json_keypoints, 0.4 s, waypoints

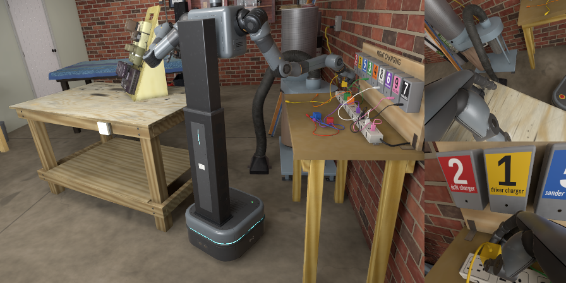R 680 -463 979, 51 37 -78, 53 -85 -6, 26, tips 17 24 123, 25 66 125, 6 67 125, -14 43 56. L 181 521 1142, -21 -4 -98, -92 34 18, 71, tips 17 13 122, 29 -104 124, 6 -44 75, -13 -40 67. Base. Camera -1244 -1138 1438, 66 64 -39, 67 -74 -8
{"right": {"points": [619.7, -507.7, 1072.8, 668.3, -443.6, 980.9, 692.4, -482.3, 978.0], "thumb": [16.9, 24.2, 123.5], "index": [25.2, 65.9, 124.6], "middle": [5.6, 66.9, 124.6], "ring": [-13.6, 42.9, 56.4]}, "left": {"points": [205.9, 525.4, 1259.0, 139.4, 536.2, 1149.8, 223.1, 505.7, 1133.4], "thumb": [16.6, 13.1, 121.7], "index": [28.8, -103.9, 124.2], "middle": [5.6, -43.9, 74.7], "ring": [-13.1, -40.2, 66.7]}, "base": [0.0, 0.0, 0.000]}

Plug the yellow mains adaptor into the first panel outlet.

{"right": {"points": [640.2, -490.8, 1056.5, 692.7, -430.6, 965.7, 709.4, -456.5, 963.4], "thumb": [21.2, 56.3, 112.4], "index": [24.3, 49.4, 118.7], "middle": [5.6, 51.5, 117.5], "ring": [-13.4, 43.0, 56.4]}, "left": {"points": [206.1, 525.6, 1258.8, 139.6, 536.4, 1149.7, 223.2, 506.0, 1133.2], "thumb": [16.7, 12.9, 122.2], "index": [28.8, -105.8, 124.2], "middle": [5.6, -43.4, 74.8], "ring": [-13.1, -40.2, 66.8]}}
